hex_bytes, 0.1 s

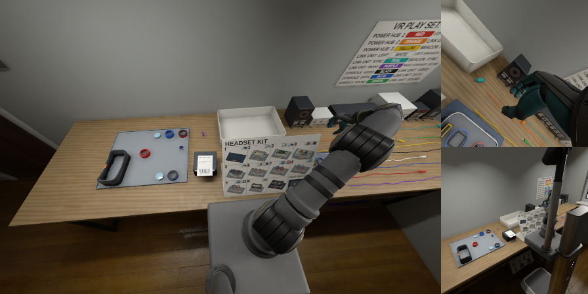R 527 537 479, 0 100 1, -11 0 99, 30, tips 12 18 104, 17 60 105, 3 60 105. Base. Head -5 55. Camera 1539, 0 82 57, 100 0 0

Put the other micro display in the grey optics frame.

8E98FE805800800800A02800800800800800800800800800800800800800800
